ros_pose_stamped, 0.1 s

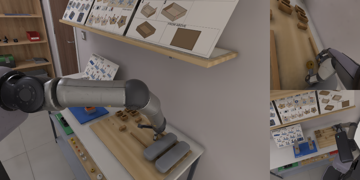R 366 -546 28, 0 0 -100, 98 -20 0, 24, tips 14 14 91, 14 64 91, 5 37 62, -8 34 55. Base. Camera -293 -483 655, 88 9 -47, 13 -99 5
pose: {position: {x: 0.3656, y: -0.5465, z: 0.0276}, orientation: {x: 0.774, y: 0.633, z: -0.001, w: 0.001}}
gripper: {position: 0.0239}
thumb: {thumb_x: 0.0135, thumb_y: 0.0140, thumb_z: 0.0907}
index: {index_x: 0.0137, index_y: 0.0645, index_z: 0.0913}
middle: {middle_x: 0.0052, middle_y: 0.0365, middle_z: 0.0625}
ring: {ring_x: -0.0080, ring_y: 0.0336, ring_z: 0.0551}
base: {forward: 0.0000, left: 0.0000, turn_left: 0.000}

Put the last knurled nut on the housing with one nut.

pose: {position: {x: 0.3680, y: -0.5479, z: 0.0165}, orientation: {x: 0.774, y: 0.633, z: -0.001, w: 0.001}}
gripper: {position: 0.0138}
thumb: {thumb_x: 0.0135, thumb_y: 0.0240, thumb_z: 0.0887}
index: {index_x: 0.0147, index_y: 0.0545, index_z: 0.0883}
middle: {middle_x: 0.0052, middle_y: 0.0365, middle_z: 0.0605}
ring: {ring_x: -0.0080, ring_y: 0.0336, ring_z: 0.0542}
base: {forward: 0.0002, left: 0.0001, turn_left: 0.000}
